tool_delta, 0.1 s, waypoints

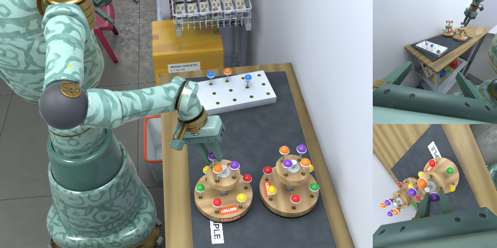R 15 920 735, 32 94 -13, -90 35 25, 22. L -274 896 1390, 71 35 -61, -69 22 -69, 110. Base. Camera 1095, -4 73 68, 100 6 0

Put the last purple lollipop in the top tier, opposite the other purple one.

R500500499500500500511 L500500500 B500500500
